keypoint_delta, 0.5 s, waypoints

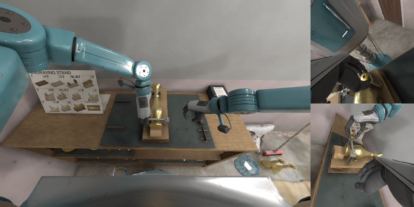R 172 440 254, 0 100 1, -76 -1 65, 16, tips 16 31 124, 24 62 125, 7 62 125. L -50 432 250, 1 99 15, -17 -14 98, 22, tips 14 -26 124, 24 -64 126, 6 -64 126. Base. Head 0 52. Camera 643, 0 79 61, 100 0 0

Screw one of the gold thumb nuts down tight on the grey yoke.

R500500500504501496497501502t500499500i500500500m500500500 L502500499522504477463496527t503485496i498510497m500506498 B500500500
